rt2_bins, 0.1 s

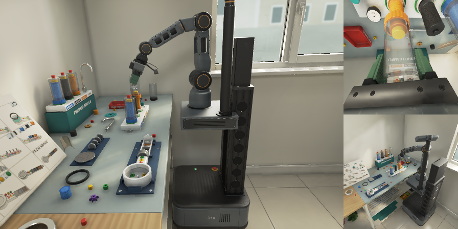R 441 99 212, 42 10 -90, -24 97 0, 55. Base. Camera 166 1244 427, 5 -94 -35, -100 -4 -4

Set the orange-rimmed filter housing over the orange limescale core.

0 128 128 124 128 128 128 131 128 128 128
